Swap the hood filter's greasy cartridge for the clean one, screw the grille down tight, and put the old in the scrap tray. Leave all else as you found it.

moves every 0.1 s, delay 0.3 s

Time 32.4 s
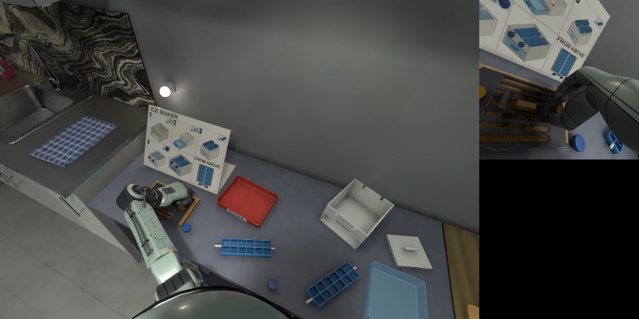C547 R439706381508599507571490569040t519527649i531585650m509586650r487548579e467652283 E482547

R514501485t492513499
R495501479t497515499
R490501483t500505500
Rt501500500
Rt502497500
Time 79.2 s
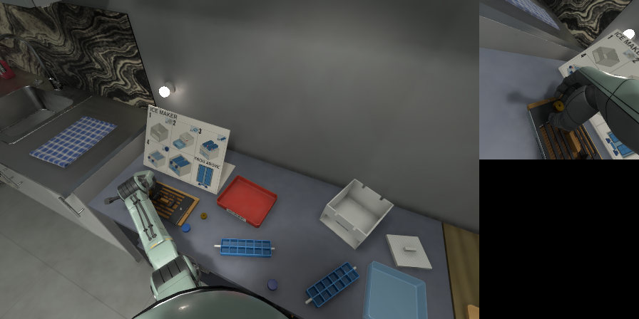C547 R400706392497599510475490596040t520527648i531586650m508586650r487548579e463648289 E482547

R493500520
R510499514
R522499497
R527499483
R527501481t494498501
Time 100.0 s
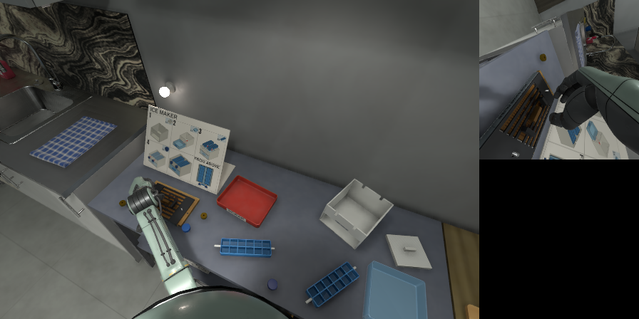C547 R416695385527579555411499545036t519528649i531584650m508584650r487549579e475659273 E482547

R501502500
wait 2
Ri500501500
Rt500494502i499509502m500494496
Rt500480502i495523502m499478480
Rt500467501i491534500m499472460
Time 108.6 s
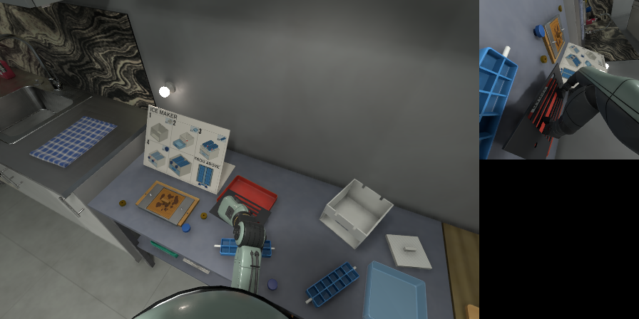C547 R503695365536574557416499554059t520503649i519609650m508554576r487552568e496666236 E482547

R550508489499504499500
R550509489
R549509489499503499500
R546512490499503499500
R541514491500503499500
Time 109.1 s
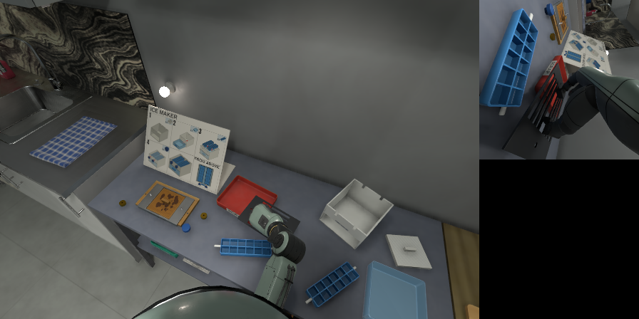C547 R528698359538574555418499558059t520503649i519609650m508554576r487552568e495666238 E482547

R530513493
R519511496
R510509498499501500500
R505506499
R502503500
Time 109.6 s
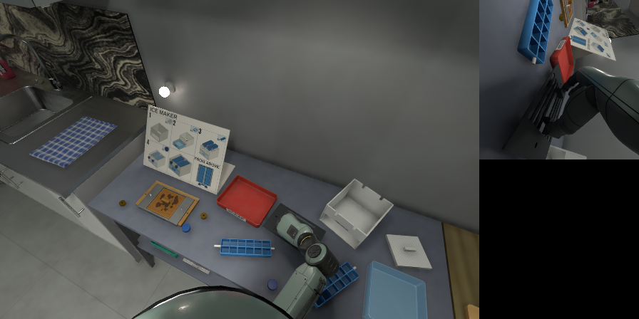C547 R554705353541574554421499561059t520503649i519609650m508554576r487552568e499666244 E482547

R500503500
hold
hold
hold
R500505500500500499500
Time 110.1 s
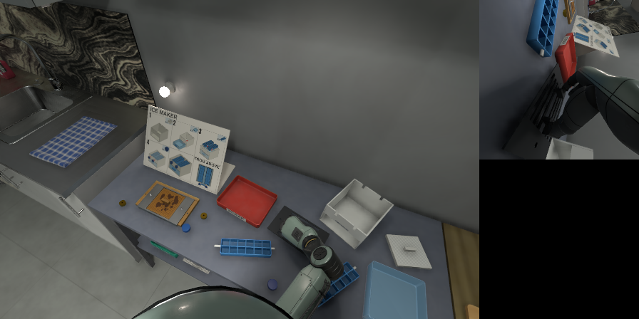C547 R557709352541574553422499562059t520503649i519609650m508554576r487552568e500666245 E482547

R500509501
R499509501500500499500
R500506500t500515500i501485500
R500503499t500505500i500495500
Rt500499500i500501500
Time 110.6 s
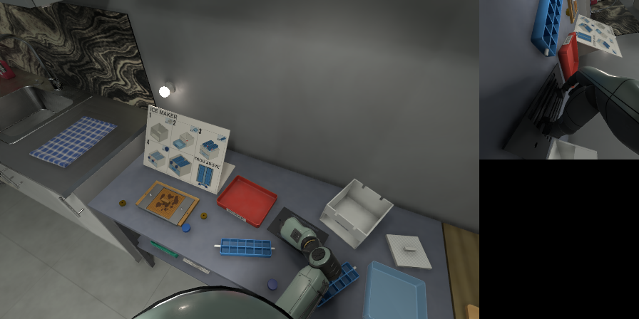C547 R557711353542574553422500562059t520503649i519609650m508554576r487552568e500666245 E482547

hold
Rt500499500i500501500
hold
Rt500498500i500503500
Rt500493500i500507500m500499504r500499503
Rm500499508r500499506
Rt499497500i500503500m500498509r500499506
Rm500500507r500499506
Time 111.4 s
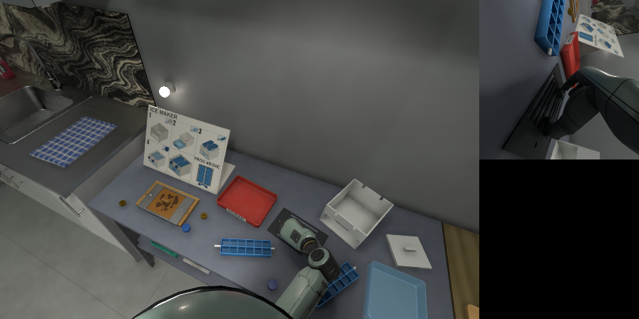C547 R557712353542574553422501562065t520500649i519613650m508554576r487552568e500666245 E482547

Rm500500506r500498505
Rr500498505
hold
hold
R500491500r500500501
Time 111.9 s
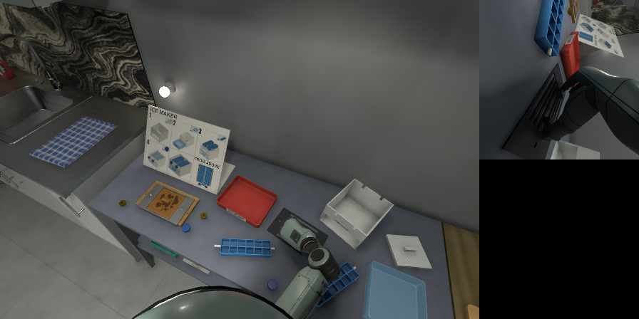C547 R557712353542574553422501562071t519495649i519618650m508552588r487549577e500666245 E482547

R499482501t500501500i500497500
R494478502t500505500i500493500
R486477503t500508500i500491500
R471481506500499500500t500510500i500490500
R458485510500498500500t500511500i500490500
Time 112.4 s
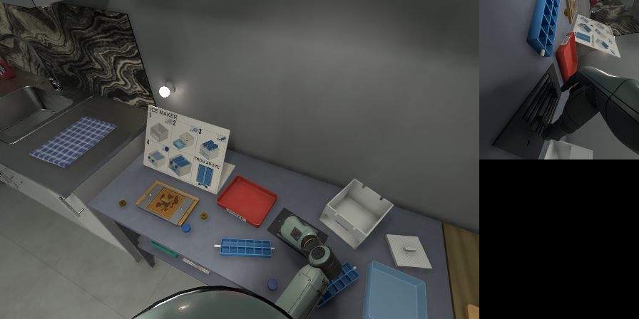C547 R557707353542574553422501562069t519496649i519616650m508552589r487548580e500666245 E482547

R453489511500497500500t500511500i500489500
R452492511500497501500t500510500i500489500
R451493512500497501500t500509500i500494500
R450494512501497501500t500502500i500496500
R451495512501497501500t500502500
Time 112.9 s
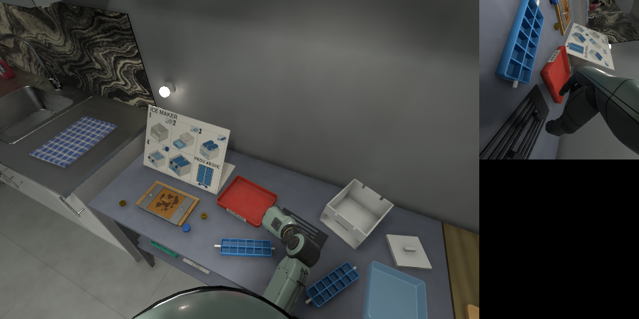C547 R540699357541574553420501560048t519510649i519601650m508552589r487548580e496666240 E482547

R451496511500497500500i500498500
R451497511500497500500t500507499i501492499m500500499r500500498
R451498512501497501500t500502500i500499500m500500501r499500500
R451498512501497501500t501505500i501496500m499500500r500500499
R451499512500497501500t500499500i500504501m500500501r500500501
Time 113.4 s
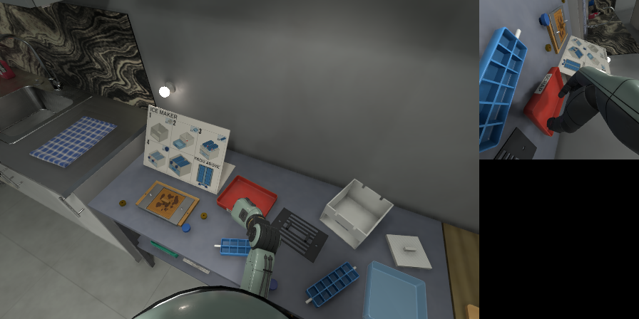C547 R512696363539574555418501557038t519517649i519594650m508552589r487548580e496666236 E482547

R450499512500497501500t500499500
R450499512500497501500
R451500512500497501500
R451500511500497501500
R451500512500496501500
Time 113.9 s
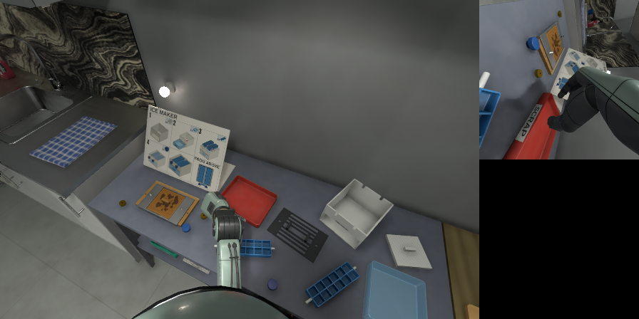C547 R485695369536574556415501553033t520520649i520592650m508552589r487548579e497666240 E482547

R451501512
R451502511500497500500
R451503511500497500500
R451503512500497501500
R451504512500497501500
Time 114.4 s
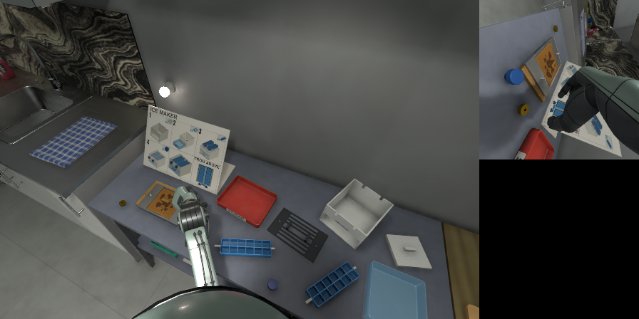C547 R454695376533574558413501549034t519519649i520593650m508552590r487548580e494666252 E482547

R455506510500497501500
R461507509500497501500
R472506507
R482506504
R490505502501499501500
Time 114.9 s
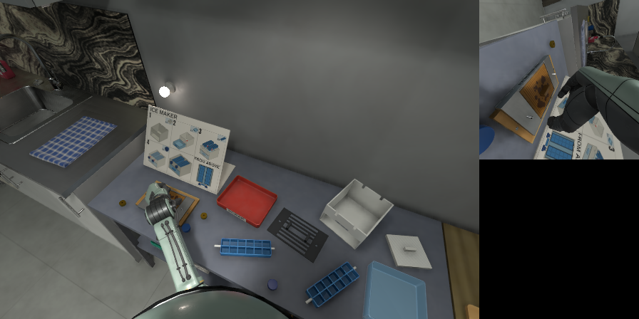C547 R428698382530574560410501544034t519519649i520593650m508552590r487548580e484663264 E482547

R495504501
R498504501500499500500
hold
R500501500
hold
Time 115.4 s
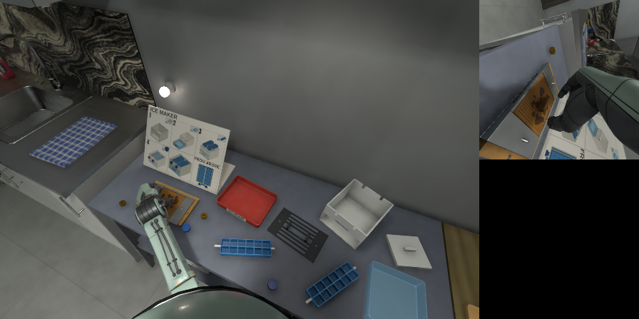C547 R420701384529574561410500543034t519519649i520593650m508552590r487548580e479661268 E482547

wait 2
R501507500
R501513500
R501515500
R501513500500500501500t500502500i500498500
R501511499
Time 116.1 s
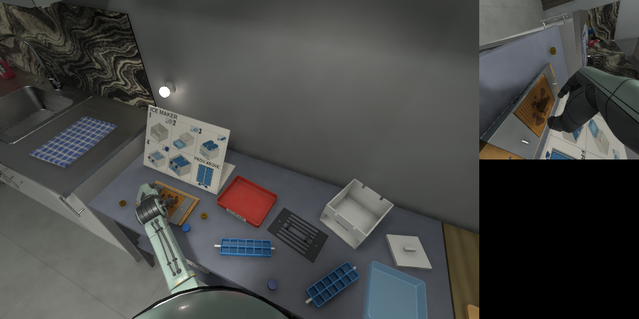C547 R420701384529574561410500543034t519519649i520593650m508552590r487548580e479661269 E482547

R500508499t500507499i500494499m500500499r500500499
Rt500501500i500499500m499500500r500500501
Rt500502500i500497500r500499500
Rt501508499i501491499m500500498r500500498
Rt500502500i500497500m500501500r500500499
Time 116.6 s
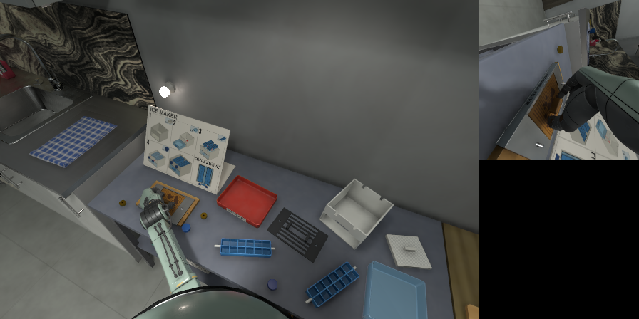C547 R420709384528575560410500543032t520521649i520592650m508552590r487548580e480661268 E482547

Rt500503500i500496500r500500501
Rt499502501i499502501m500500502
Ri499501500r500500501
Rt500503500
Ri500495499
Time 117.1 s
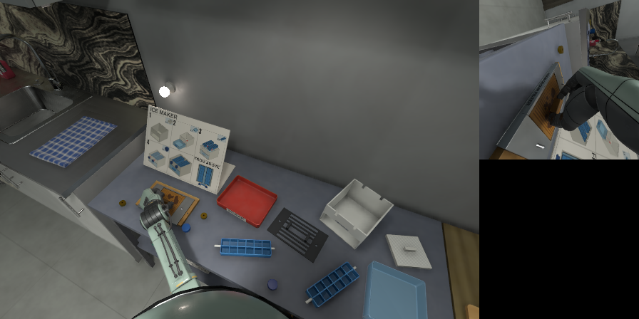C547 R420709384528575560410500543023t520527648i520586650m508553589r487548579e480661268 E482547

Rt501509498i502488498m500500497r500501497
Rt501516496i502482496m500499496r500500496
R499499501499500497500t502519495i503481495
R498497501496500492500m500500496r500500497
R496494502494500488500m500500496r500500497
R494491503494500487500t499519495i502482496m500500496r500500497
R496488501i502483496m500500496r500501497
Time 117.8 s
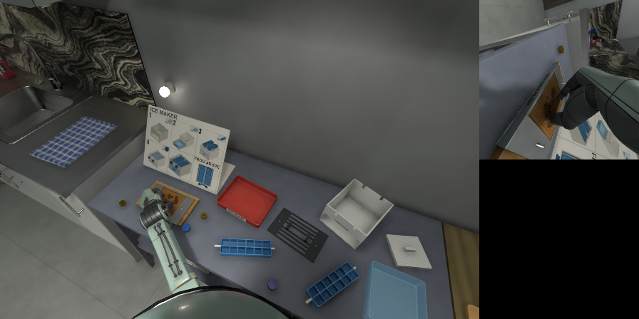C547 R420709384530574560410502543018t520530648i520583650m508551586r487548576e479661269 E482547

R500486499501500502500m500500496r500501497
R503485498504500510500
R505486498506500513500t499518495i503482496m500501497r500501497
R505490497505501510500
hold
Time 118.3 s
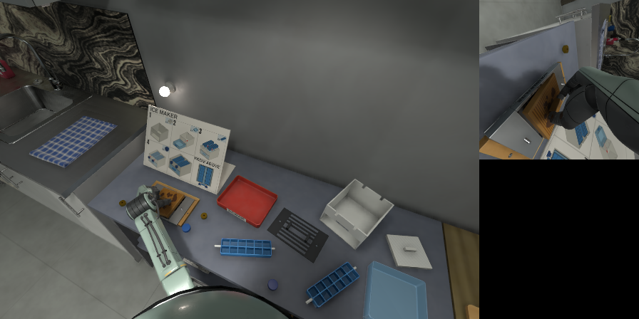C547 R419705384539573555411516542018t521530648i520583650m508552580r486549572e475659273 E482547

R500500501501500501500m500501498r500501498
hold
hold
R508494495
R517489492500501500500
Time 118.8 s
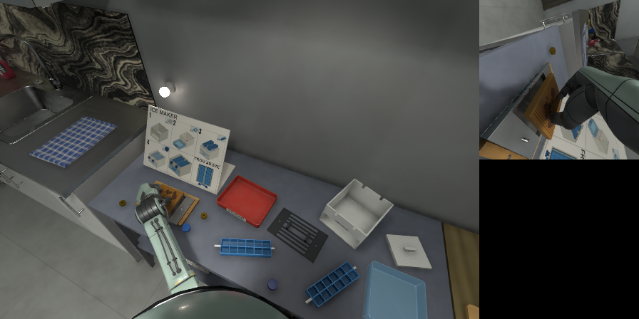C547 R420701384529574560410500543018t519531648i520584650m508553577r486550569e480661269 E482547

R530488489
R542489487500502500500
R550492487500503500500t502518495m500501500r500501500
R553494490500503500500
R553496493500503500500
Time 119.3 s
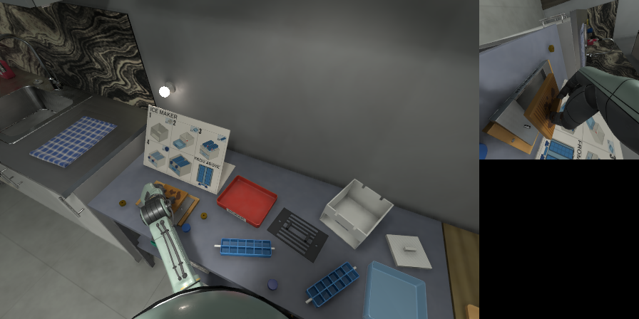C547 R428697381529574560410500543019t519531648i520584650m508553576r486551567e484663264 E482547

R553497496500503500500
R554498499500503500500
R554499502500503499500
R554501505500503499500
R553501508500504500500
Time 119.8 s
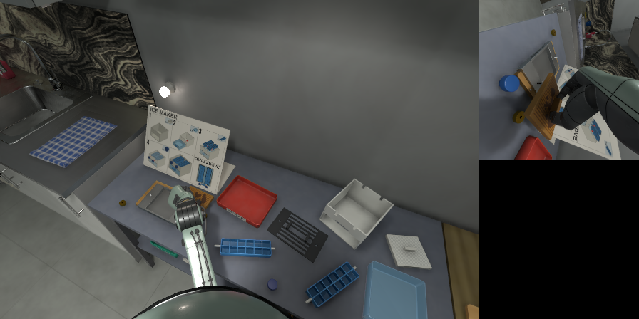C547 R456694376531575559412499547019t519531648i520584650m508554576r486552567e494666252 E482547

R552502511500504500500
R551503514500503500500t503517496i502481495
R548505516500503499500
R543507516500503499500
R532507514
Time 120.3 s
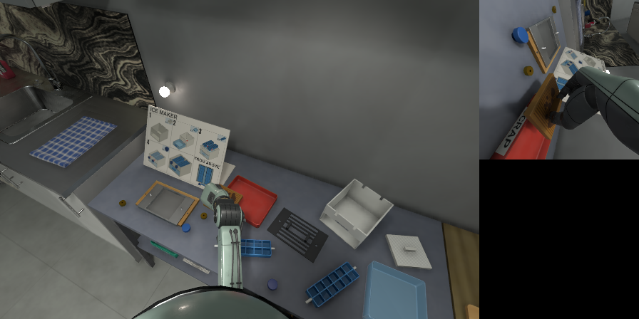C547 R486694380533575557415498552019t519531648i520584650m508554576r486552567e497666250 E482547

R521506510
R511505506501501500500
R505505503
R502503501
R501501500
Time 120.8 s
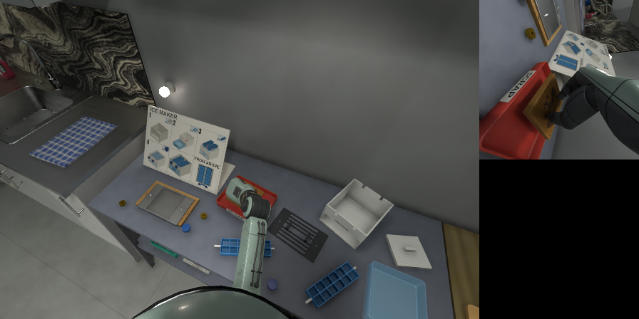C547 R506698388535575556416498555019t521531648i520583650m508554576r486552567e500665258 E482547

Rt500518495
R500500500
hold
hold
R499508500499499499500
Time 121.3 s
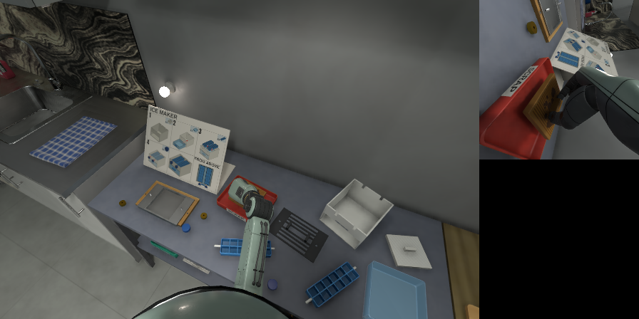C547 R508699389536574556417498555019t521531648i520583650m508554576r486552567e500665259 E482547

R499517500499498498500
R499518501499498498500
R499515500499498498500
R500512500
R500509499t501513497i502486497
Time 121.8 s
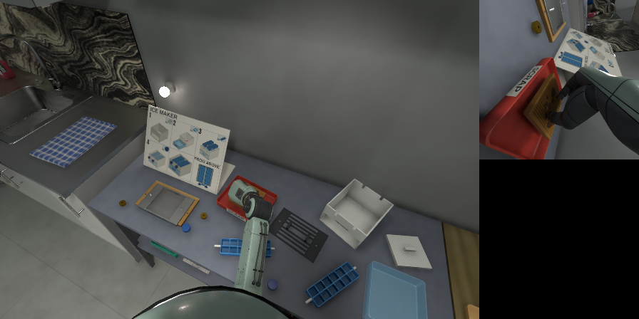C547 R508702389536575556416499554019t520531648i520583650m508554576r486552567e500665259 E482547

Rt500504499i501495499
R500500500t500499500i500501500
hold
Ri500501500
Rt500499500
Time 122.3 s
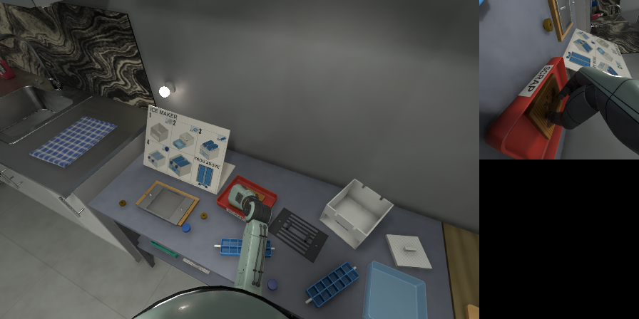C547 R508709389536574556415502553020t520530648i520584650m508554576r486552567e500665259 E482547

Rt500497500i500503500
Rt500492500i500506500m500499504r500498503
Ri500506500m500498508r500497507
Ri500503500m500498509r500497508
Rt499499500m500499509r500498507
Ri500499500m500500506r500500505
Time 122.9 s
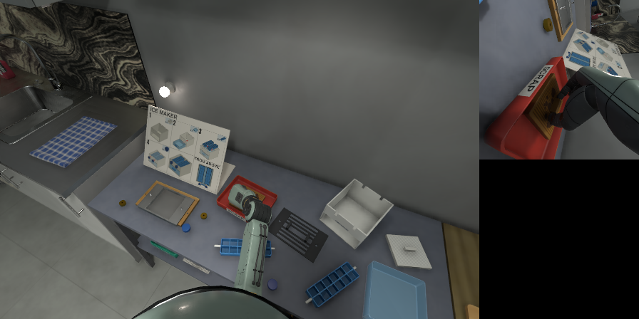C547 R508709389536574556415502553026t520526648i520588650m508554576r486552568e500665259 E482547

Rr500500504
Rm500500502
Rm500500501
R500498500
R500491500
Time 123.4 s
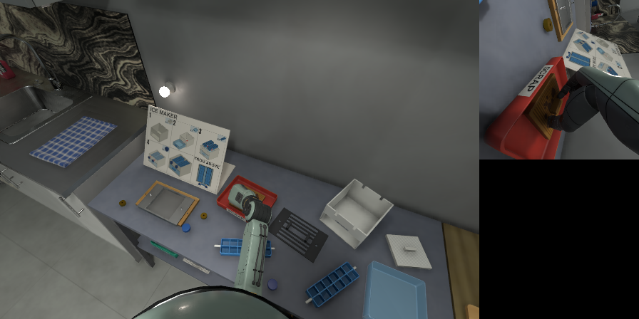C547 R508709389536574556415502553031t519521648i520591650m508552588r486549578e500665259 E482547

R501482499t500498500i500502500
R505474498501502501500t500497500
R510471496501505503500i500502500
R520471493502509506500
R530473490503513508500
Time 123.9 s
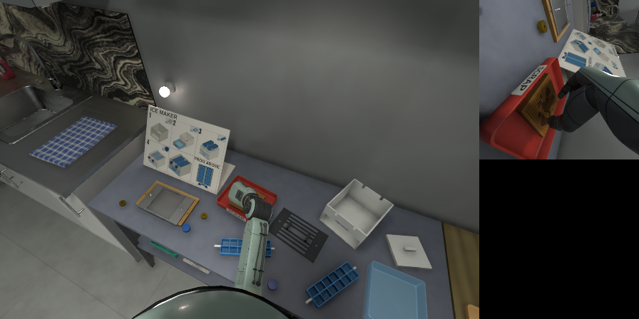C547 R508703389536574556415501553032t519521648i520592650m508552589r487548580e500665259 E482547

R534477488503515509500
R535480488503516509500
R535482488503516509500
R535483488503516509500
R535485488503516509500
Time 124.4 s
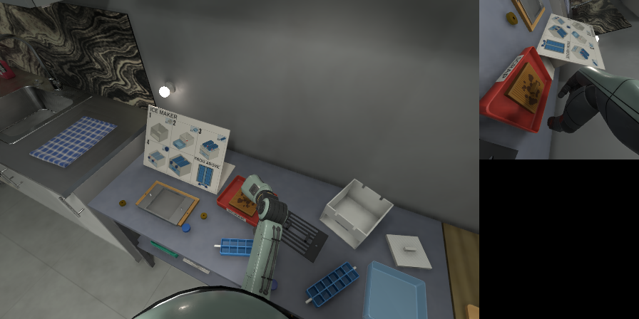C547 R522689383537577552429487570035t519519648i520593650m508552589r487548580e501665256 E482547

R535486488503516509500
R535487488503516508500
R535488488503516508500
R535488488503516509500
R535489488503515509500
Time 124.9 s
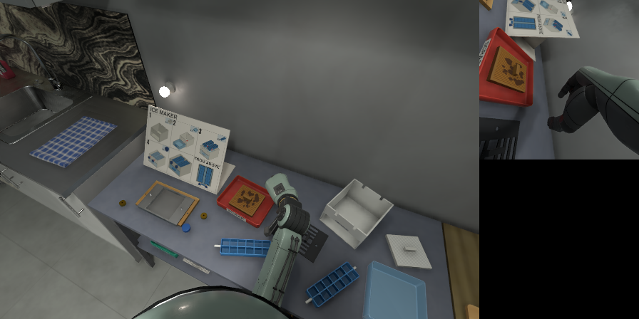C547 R542680376537581545457472586035t519519648i520593650m508552589r487548580e502666253 E482547

R535490487503515508500
R535490487503516508500
R535491488503516509500
R535492488503516509500
R535492488503516508500
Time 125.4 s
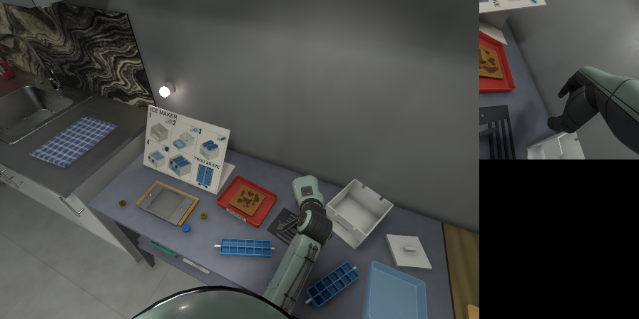C547 R562674369535585539490462592035t519519648i520593650m508552589r487548580e504666252 E482547

R535493488503516508500
R535494487503516509500
R535494487503516509500
R535495487503515509500
R535496488503515509500
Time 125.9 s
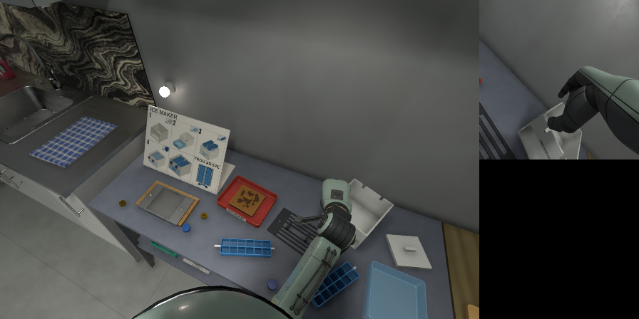C547 R582670362530589534525458587035t519519648i520593650m508552589r487548580e508665255 E482547

R535496488503516508500
R535497487503516508500
R535498487503516509500
R536499487503516509500
R535501487503515509500
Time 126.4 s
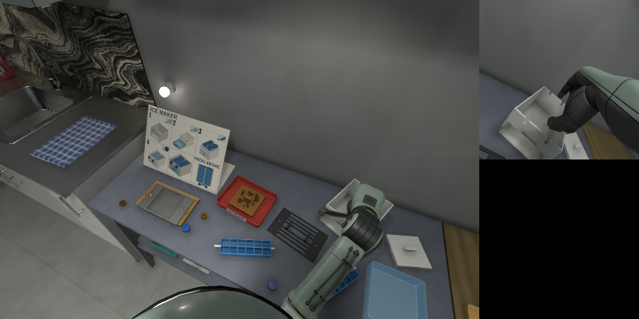C547 R601668355524592532557460572035t519519648i520593650m508552589r487548580e515663259 E482547

R535502487503515509500
R535503487502516508500
R535504487502516508500
R535506487503515509500
R535508487503515509500
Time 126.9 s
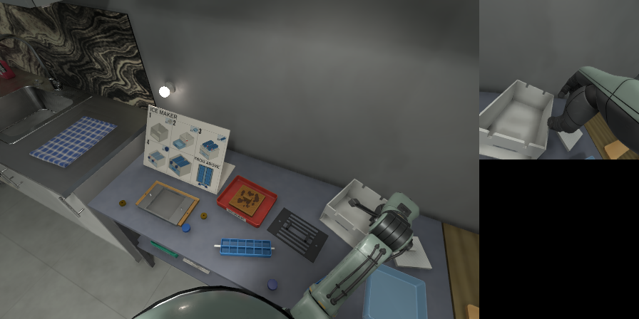C547 R619668349516593532580468552035t519519648i520593650m508552589r487548580e525660263 E482547

R535511487503516509500
R535514487503516508500
R535520487503515508500
R534526487503515508500
R531534488502514508500
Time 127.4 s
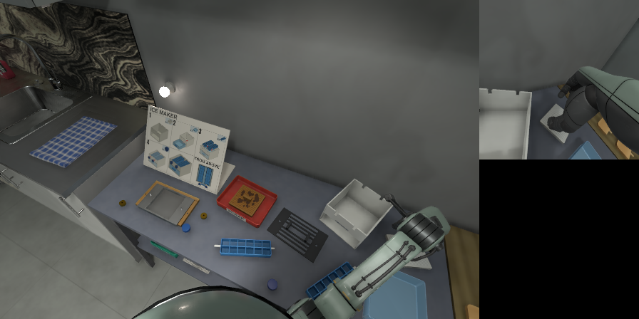C547 R640673341508594534597484521035t519519648i520593650m508552589r487548580e537655268 E482547

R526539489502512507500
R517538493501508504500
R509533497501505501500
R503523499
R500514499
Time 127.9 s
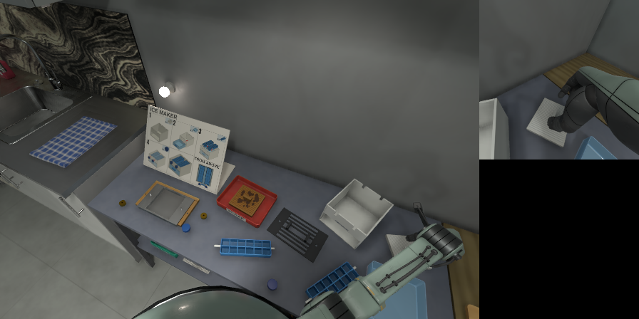C547 R657691334502593537600499495035t519519648i520593650m508552589r487548580e549648270 E482547

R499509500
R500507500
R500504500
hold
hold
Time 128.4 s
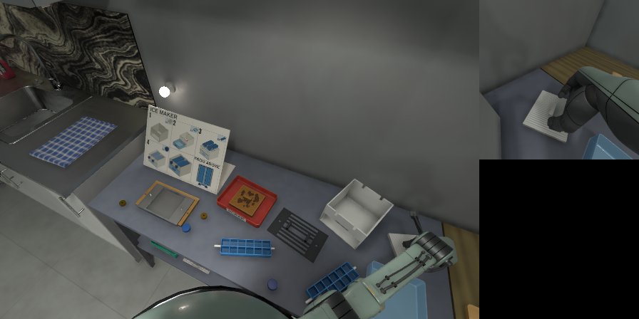C547 R659700334503593538600500492035t519519648i520593650m508552589r487548580e550647270 E482547

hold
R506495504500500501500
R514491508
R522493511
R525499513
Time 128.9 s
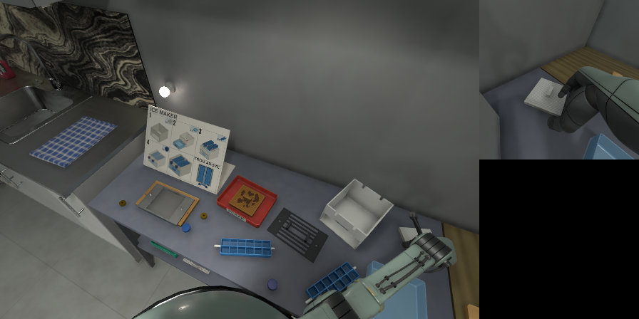C547 R659701334503593537600500492035t519519648i520593650m508552589r487548580e550647270 E482547

R524500513
R519502510
R512504506
R506505503
R502504501
